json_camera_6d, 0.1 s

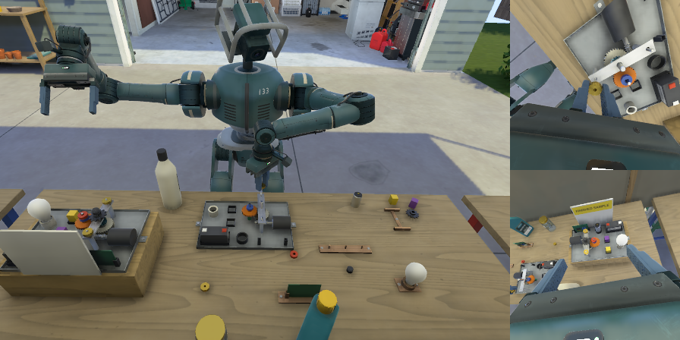R -496 -161 739, 6 99 -15, -100 4 -8, 110. L 24 52 959, -2 79 61, -70 43 -58, 22. Base. Camera 743, 2 -79 -61
{"right": {"position": [-0.496, -0.161, 0.739], "rotation": [0.077, -0.156, -0.985, -0.995, 0.045, -0.085], "gripper": 0.110}, "left": {"position": [0.024, 0.052, 0.959], "rotation": [0.717, 0.435, -0.544, -0.696, 0.429, -0.575], "gripper": 0.022}, "base": [0.000, 0.000, 0.000]}

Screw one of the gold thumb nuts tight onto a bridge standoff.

{"right": {"position": [-0.496, -0.161, 0.739], "rotation": [0.077, -0.156, -0.985, -0.995, 0.045, -0.085], "gripper": 0.110}, "left": {"position": [0.023, 0.065, 0.969], "rotation": [0.717, 0.436, -0.544, -0.697, 0.430, -0.575], "gripper": 0.018}, "base": [0.000, 0.000, 0.000]}
